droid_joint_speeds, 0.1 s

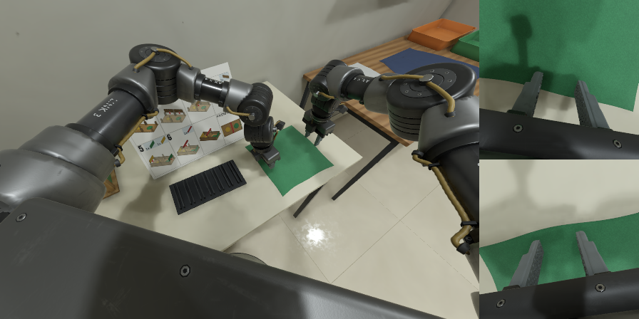R joints 93 -1 -127 48 -65 19 9, 676 -147 39, 9 -10 -99, -71 -70 1, 44. L joints 88 10 -104 100 -64 -16 -47, 516 14 40, 21 -20 -96, -70 -72 -1, 43. Torso joints 757. Head 15 55. Camera 120 18 592, 56 15 -82, 26 -97 0

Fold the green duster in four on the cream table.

[-0.17, -0.10, -0.09, -0.27, 0.09, 0.05, -0.08, 0.60, -0.13, 0.02, -0.07, -0.09, 0.13, -0.08, -0.23, 0.61, -0.001, 0.00, 0.00]
